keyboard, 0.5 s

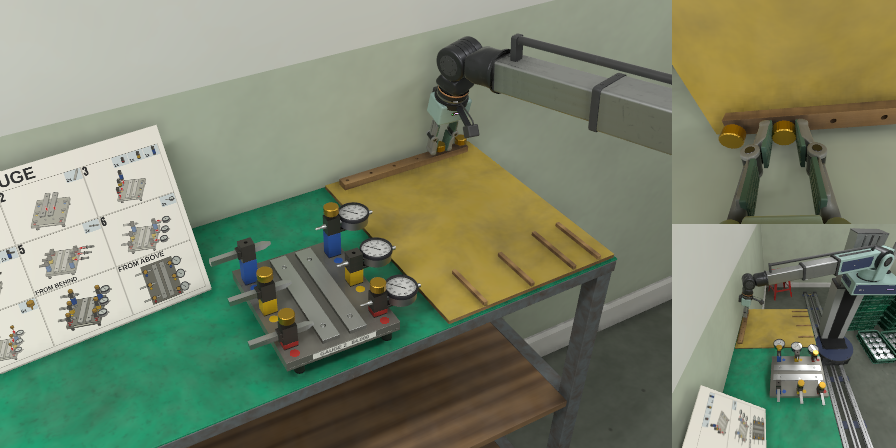R 199 883 1451, -10 97 21, -91 -1 -42, 25. Base. Camera 926, -2 60 80, 100 3 0

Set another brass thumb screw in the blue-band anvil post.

> a2 r63 s3 q6 l1 x25
